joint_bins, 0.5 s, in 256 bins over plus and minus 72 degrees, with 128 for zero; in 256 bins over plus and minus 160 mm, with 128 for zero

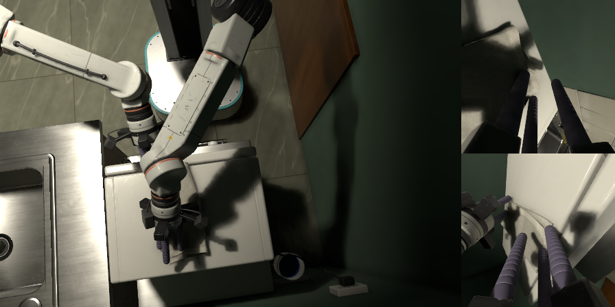R joints 120 38 57 114 32 64 103, 716 -100 1085, 79 8 -61, -22 -89 -40, 38. L joints 109 -9 45 42 -61 -44 -36, 917 -90 1086, 71 -13 -69, 67 -17 72, 45. Torso joints 769. Camera 926 58 2038, -24 4 -97, 14 99 1

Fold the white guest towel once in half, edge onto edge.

129 124 127 128 127 132 128 35 130 134 129 135 128 134 129 36 128
